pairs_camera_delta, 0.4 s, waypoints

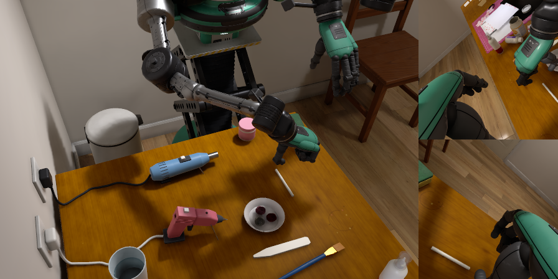R 218 51 1009, 0 71 70, 94 -24 25, 34, tips 16 12 114, 16 78 110, 6 44 74, -10 40 67, -21 39 60. L 289 -153 980, 0 70 71, -35 -66 66, 96, tips 15 12 123, 21 -106 124, 4 -106 125, -13 -107 122, -28 -104 102. Camera 873, 0 -70 -71

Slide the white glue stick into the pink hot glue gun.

R: position x=+0 y=+32 z=+34 rotation rx=+0.0 ry=-0.2 rz=-0.3 grip=-19 thumb thumb_x=+2 thumb_y=+16 thumb_z=-8 index index_x=+1 index_y=-11 index_z=-2 middle middle_x=+0 middle_y=+0 middle_z=+0 ring ring_x=+0 ring_y=+0 ring_z=+0 little little_x=+0 little_y=+0 little_z=+0 | L: position x=+0 y=+0 z=+0
